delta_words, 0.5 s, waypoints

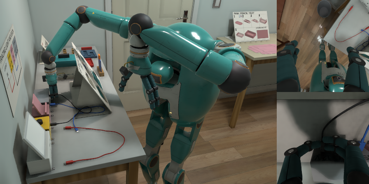R -446 729 1169, 0 100 -1, 35 -1 -94, 4, tips 0 -12 129, 12 7 129, -12 10 130. L 13 423 698, 0 100 0, -76 0 66, 126, tips 0 75 145, 12 -74 147, -12 -74 147. Base. Camera 757, 2 51 86, 100 -4 0

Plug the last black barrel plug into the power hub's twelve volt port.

R right 2 away 1 tipaway 0 open 19t500492500i500512501m500509500 L right 0 B500500500
